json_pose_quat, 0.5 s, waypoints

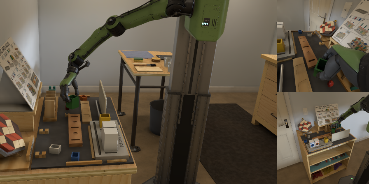R 123 -664 97, 20 28 -94, 81 -59 0, 45, tips 16 16 124, 20 76 125, 4 76 124, -10 40 66. Base. Camera 1621 -424 701, -94 7 -34, 4 100 8
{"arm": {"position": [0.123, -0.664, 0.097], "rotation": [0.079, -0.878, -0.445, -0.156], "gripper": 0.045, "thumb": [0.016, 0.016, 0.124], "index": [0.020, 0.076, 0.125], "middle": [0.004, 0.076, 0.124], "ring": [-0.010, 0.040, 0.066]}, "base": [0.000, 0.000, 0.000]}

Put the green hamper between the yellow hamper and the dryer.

{"arm": {"position": [0.164, -0.659, 0.134], "rotation": [0.129, -0.868, -0.448, -0.170], "gripper": 0.030, "thumb": [0.015, 0.022, 0.123], "index": [0.021, 0.073, 0.125], "middle": [0.004, 0.073, 0.124], "ring": [-0.010, 0.041, 0.067]}}
